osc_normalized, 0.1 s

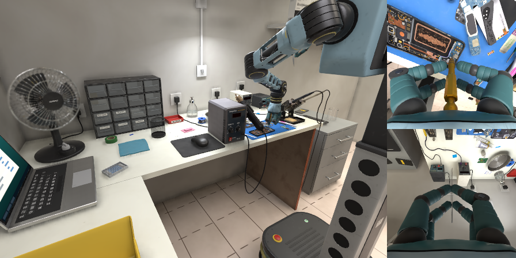R 473 -220 1169, 57 0 -82, 0 100 0, 0, tips 19 -7 130, 19 6 130, -19 9 130, -19 -7 131. L 402 -32 789, 0 0 -100, 44 -90 0, 13, tips 19 15 109, 19 -15 109, -19 -14 109, -19 14 109. Base. Camera -331 857 1214, 82 -42 -39, -46 -89 -2

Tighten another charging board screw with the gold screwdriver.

[0.000, 0.000, 0.000, 0.000, 0.000, 0.000, 1.00, 0.000, 0.000, 0.000, 0.000, 0.000, 0.000, 0.000, 0.000, 0.000, 0.000, 0.000, 0.000, 0.026, -0.018, 0.001, -0.001, 0.001, 0.321, 0.76, 0.000, 0.000, 0.000, 0.000, 0.000, 0.000, 0.000, 0.000, 0.000, 0.000, 0.000, 0.000, 0.000, 0.000, 0.000]
